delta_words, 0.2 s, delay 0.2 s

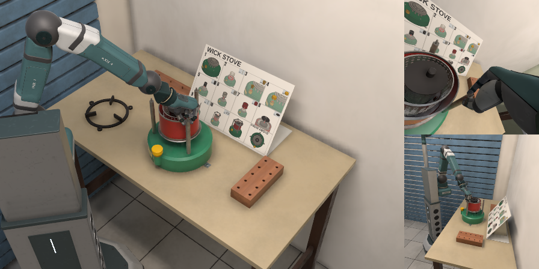R -51 1189 1278, 3 100 1, 98 -4 20, 3, tips 15 34 124, 16 59 126, 7 45 62. Base. Camera 1427, 0 70 71, 100 0 0

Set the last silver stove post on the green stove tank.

R right 0 tipaway 0 open 5t492498500i508503500m500499504 B500500500
